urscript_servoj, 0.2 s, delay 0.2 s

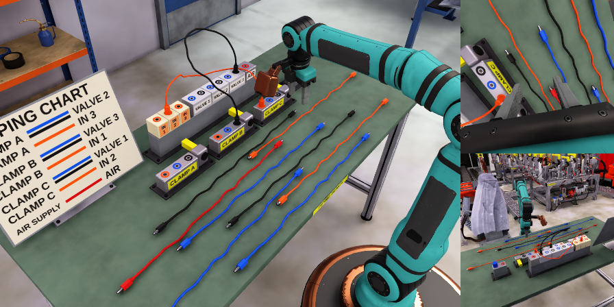R joints 10 -7 106 -7 81 -87, 571 -117 153, -2 -12 -99, -98 20 0, 55. Base. Camera -70 816 908, 53 -51 -67, -70 -72 0
servoj([0.1756, -0.1222, 1.8450, -0.1197, 1.4194, -1.5237])
rq_move(126)
set_base([0.000, 0.000, 0.0000])

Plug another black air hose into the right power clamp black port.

servoj([0.1824, -0.0797, 1.9211, -0.3757, 1.2288, -1.7114])
